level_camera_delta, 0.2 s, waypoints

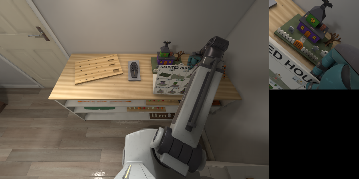R 383 516 514, -1 98 -20, 1 20 98, 0, tips 14 41 122, 22 53 121, 5 53 123, -8 29 64, -17 31 56. Base. Head 0 57. Camera 800, 0 84 54, 100 0 0

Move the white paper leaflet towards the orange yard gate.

R500504509496500500500t500524488i498489496m500486492r500500499l500500501
